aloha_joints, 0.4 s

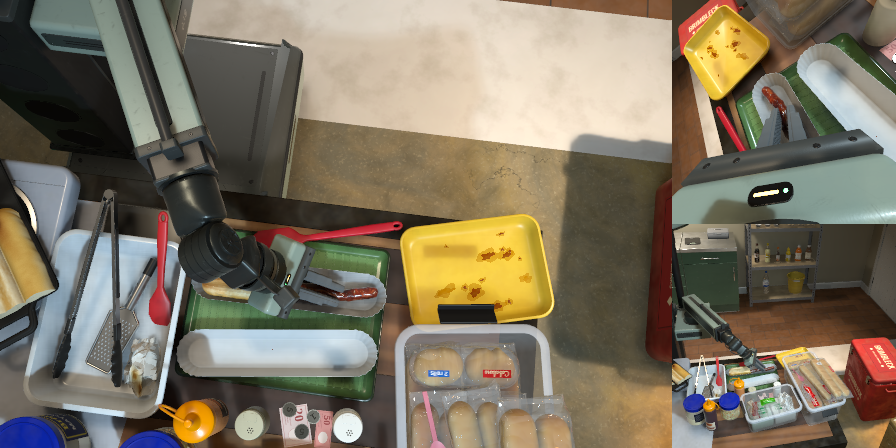R joints 63 17 35 -71 131, 457 -485 28, 62 -3 -78, -26 -95 -17, 13. Torso joints 478. Camera 476 -612 1070, -3 22 -97, 99 13 0
[1.092, 0.017, 0.603, -1.248, 2.278, 0.12, 0.478]

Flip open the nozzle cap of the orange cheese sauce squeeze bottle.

[1.092, 0.016, 0.603, -1.247, 2.278, 0.24, 0.482]
